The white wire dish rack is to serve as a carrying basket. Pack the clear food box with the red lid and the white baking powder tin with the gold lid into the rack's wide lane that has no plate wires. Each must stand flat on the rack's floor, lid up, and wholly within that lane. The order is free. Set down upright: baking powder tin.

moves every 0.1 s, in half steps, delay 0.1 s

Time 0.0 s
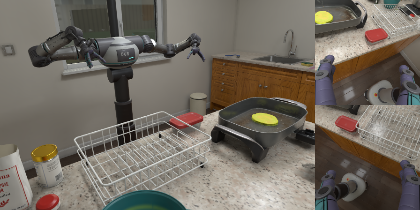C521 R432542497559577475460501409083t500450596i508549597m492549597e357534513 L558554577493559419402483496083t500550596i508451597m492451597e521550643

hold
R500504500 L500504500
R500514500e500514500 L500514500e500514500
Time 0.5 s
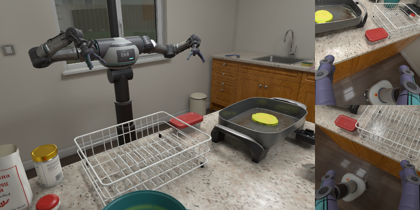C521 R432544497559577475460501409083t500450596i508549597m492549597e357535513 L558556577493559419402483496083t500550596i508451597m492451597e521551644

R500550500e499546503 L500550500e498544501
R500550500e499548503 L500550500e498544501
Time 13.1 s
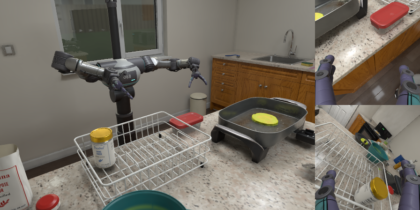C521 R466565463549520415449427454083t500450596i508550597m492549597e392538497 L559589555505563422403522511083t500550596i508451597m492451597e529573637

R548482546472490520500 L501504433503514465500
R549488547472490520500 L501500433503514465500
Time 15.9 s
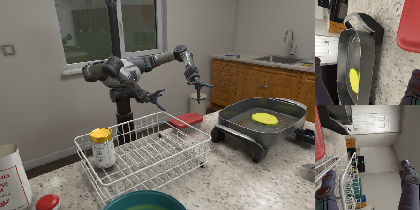C521 R506588492567489427495401510083t500450596i508550597m492549597e446549508 L559588503531555422463582543083t500567585i508434586m492434586e537547588

hold
hold
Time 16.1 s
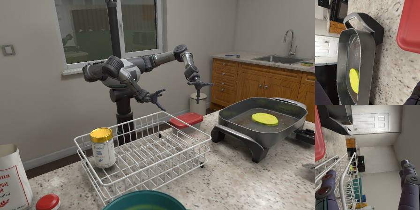C521 R506588492567489427495401510083t500450596i508550597m492549597e446549508 L559588503531555422463582543083t500572579i508428581m492428581e537547588

hold
Rt500498499i500501499m500501499
Rt500492496i500508496m500508496
Rt500484490i500516490m500516490
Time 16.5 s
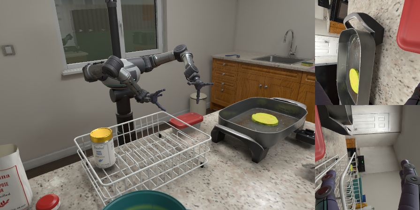C521 R506588492567489427495401510083t500450596i508550597m492549597e446549508 L559588503531555422463582543083t500573578i508427580m492427580e537547588

Rt500480485i500520485m500521485
Rt500484486i500517486m500517486
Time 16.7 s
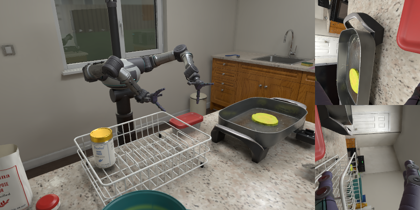C521 R506588492567489427495401510083t500443592i508556593m492556594e446549508 L559588503531555422463582543083t500573578i508427580m492427580e537547588

hold
hold
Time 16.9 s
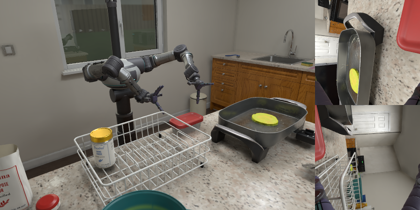C521 R506588492567489427495401510083t500431583i508568584m492569584e446549508 L559588503531555422463582543083t500573578i508427580m492427580e537547588

hold
hold
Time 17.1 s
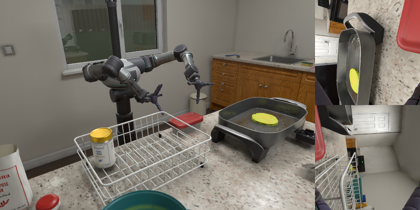C521 R506588492567489427495401510083t500427579i508573580m492573580e446549508 L559588503531555422463582543083t500573578i508427580m492427580e537547588

R512520479 L506524484
R526538457 L513548467
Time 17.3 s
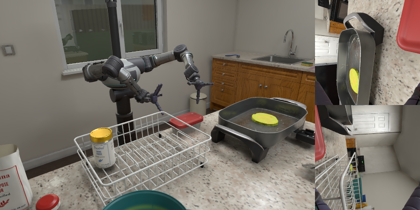C521 R507588491567489427495401510083t500427579i508573579m492573580e446549508 L559589503531554422463583543083t500573578i508427580m492427580e537547588

R533542444 L515558462
R535536443 L511554468500498500500
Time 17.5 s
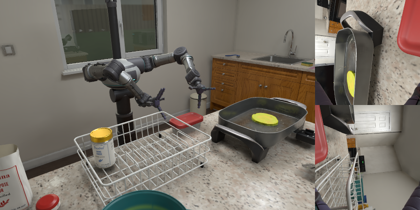C521 R510593486567489426495401510083t500427579i508573579m492573580e447553508 L561595499531555422463582543083t500573578i508427580m492427580e537550584

R531524454 L507542477
R526516466 L503532483
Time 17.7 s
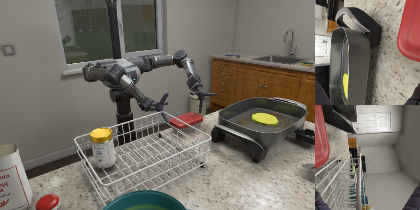C521 R514597480567489426495401510083t500427579i508573579m492573580e448558508 L562600495532555423463582543083t500573578i508427580m492427580e536554579

R516508481 L497518488
R510502497 L491504491
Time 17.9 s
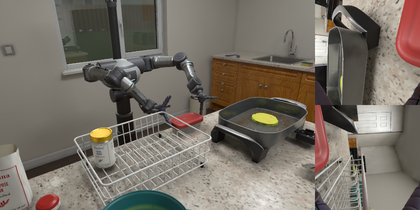C521 R516598476567489427495401510083t500427579i508573579m492573580e449562509 L562604494532555423463582543083t500573578i508427580m492427580e535557576

R507500505 L488498493
R507500505 L488498494
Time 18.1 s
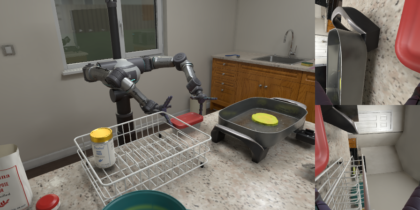C521 R517598477567489427495401510083t500427579i508573579m492573580e450563509 L561604493532555423463582543083t500573578i508427580m492427580e535558576

hold
hold
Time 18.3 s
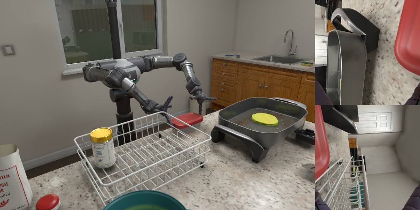C521 R518598477567489426496401510083t500427578i508573579m492573580e450563510 L561604493532555423463583543083t500573578i508427580m492427580e535558575

R502498504
hold
R503496505 L497496499e503506501
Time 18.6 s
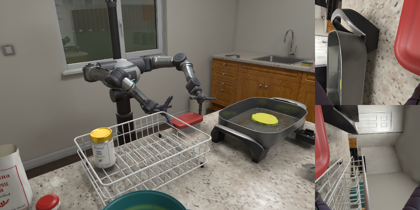C521 R518598477567490427496401511083t500427578i508573579m492573580e450563510 L560604493532555423464583543083t500573578i508427580m492427580e535558575

R503476507 L496476502e503492507
R503452512 L498452505
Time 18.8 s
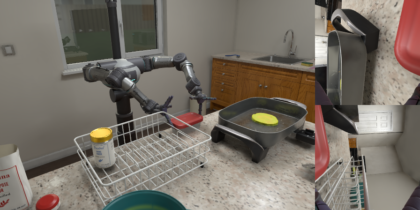C521 R518598477567490427496401511083t500427578i508573579m492573580e450563510 L560603493532555423464583544083t500573578i508427580m492427580e535558576

R503432512e487448495 L499430507498500501500
R503418510504500498500 L498418505
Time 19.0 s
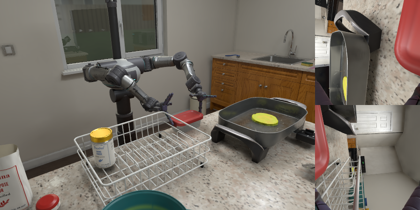C521 R518594478567490427497401511083t500427578i508573579m492573580e450559509 L561599493532555423464583544083t500573578i508427580m492427580e535555577

R503408505506500499500 L496406506496498500500t500499501
R502400504506500499500 L495398504496498500500
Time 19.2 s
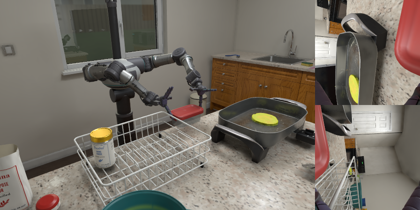C521 R518585478567490426497401510083t500427578i508573579m492573580e448552509 L561591494532554422465583544083t500573578i508427580m492427580e534549578

R494400496508500498500 L488398497496500500500
R481408484510502497500 L476404487493502499500
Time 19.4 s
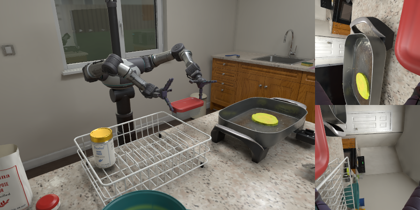C521 R518575478567492426498400508083t500427578i508573579m492573580e445545509 L560580495533553422466584542083t500573578i508427580m492427580e533543580

R462436463513502498500 L451430468491502495500
R444466443516502501500 L432460451488502494500
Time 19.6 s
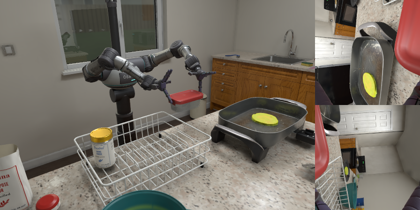C521 R517566477567494426498400505083t500427578i508573579m492573580e441538509 L558570494532551420467585541083t500573579i508427580m492427580e532539581

R431486431518504500500e431484467 L421480442488504494500e471490458
R429496430518504500500e431494467 L418490440488504494500e474502455
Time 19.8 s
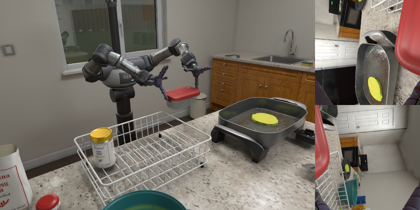C521 R511562470566499425499400500083t500427578i508573579m492573580e435534507 L552566489533548418470587539083t500573579i508427580m492427580e528536578

R429500430518504500500e433496472 L419494441488504494500e472508451
R429502430519504502500e436500477 L416494440487504495500
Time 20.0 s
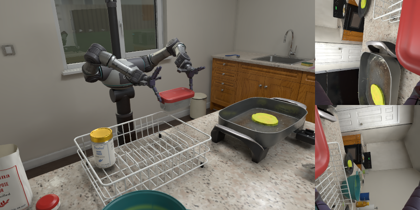C521 R503562463565504424500400494083t500427578i508573579m492573580e427533503 L544565482532544416473589536083t500573579i508427580m492427580e526536573

R429502430519504502500 L416496440486504493500
R429502430520504499500 L419496441488504493500
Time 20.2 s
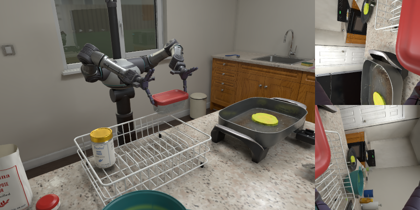C521 R496562455564510424501401488083t500427578i508573579m492573580e420533501 L535565476532539414476591533083t500573579i508427579m492427580e523537568

R429502430520504499500 L419496441488504494500
R431504431518506500500 L420496443488504494500t500500499
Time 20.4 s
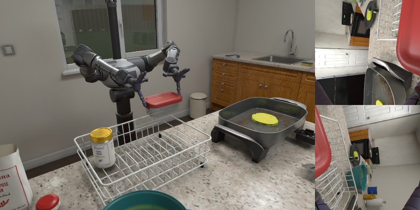C521 R488563447563516424502402481083t500427578i508573579m492573580e414533499 L527564470532535412480593530083t500573578i508427579m492427580e519539562

R438504439516504501500 L427496449489504496500
R450502451513504500500 L438496459490502498500
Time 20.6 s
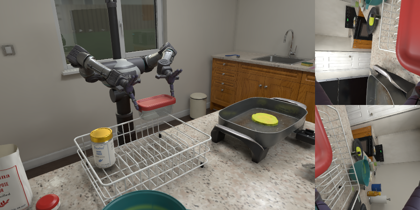C521 R481563439561521424502403476083t500427578i508573579m492573580e410534498 L519564464531531410484595527083t500573579i508427580m492427580e513541557

R471500472 L462498476493502499500t500502497
R492498493505502497500 Lt500503496
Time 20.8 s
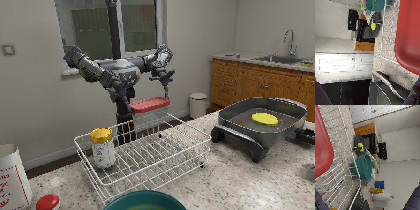C521 R475564433560525424503404471083t500427578i508573579m492573580e407534498 L513564459530527409486596524083t500571581i508427580m492427580e508543552

R501498502 L495498498t500504495
hold
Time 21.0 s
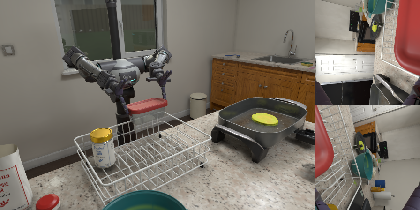C521 R473564432560526424503405470083t500427578i508573579m492573580e407534498 L511564458530526408486596523083t500572580i508427580m492427580e507543552

Lt500502497
hold
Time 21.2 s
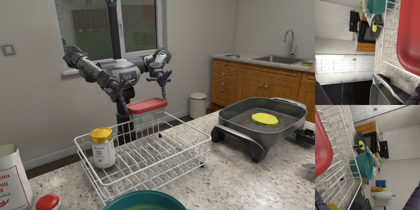C521 R473564432560526424503405470083t500427578i508573579m492573580e407534498 L511564458530526408486596523083t500574577i508427580m492427580e507543552

hold
R500530496 L495530489
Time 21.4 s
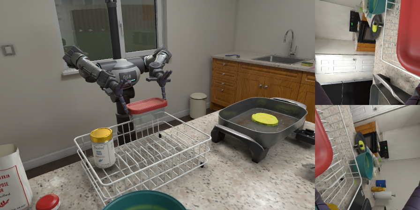C521 R473564432560526424503405470083t500427578i508573579m492573580e407534498 L511564458530526408486596523083t500574577i508427580m492427580e507543552

R498564486 L493564481
R499586485 L495586480
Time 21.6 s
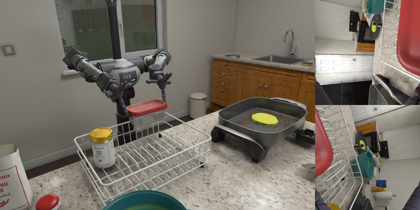C521 R473568431560526424503405470083t500427578i508573579m492573580e407536497 L511568457530526408486596523083t500574577i508427579m492427579e507545551

R505592491 L498592487
R505586497 L500586496
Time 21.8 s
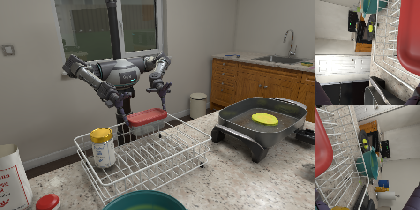C521 R473578429560526424503405470083t500427578i508573579m492573580e406543493 L511578455530526408486596523083t500574577i508427579m492427579e506551548

R504574500 L499576498
R503558501 L499560498
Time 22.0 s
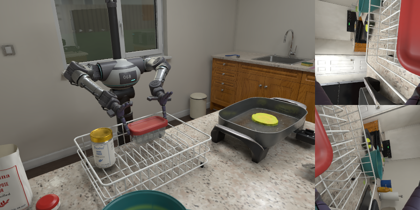C521 R473587428560526424503405470083t500427578i508573579m492573580e407550491 L511587454530526408486596523083t500574577i508427579m492427579e505557547

R504542503 L497542499
R502522504 L497522499
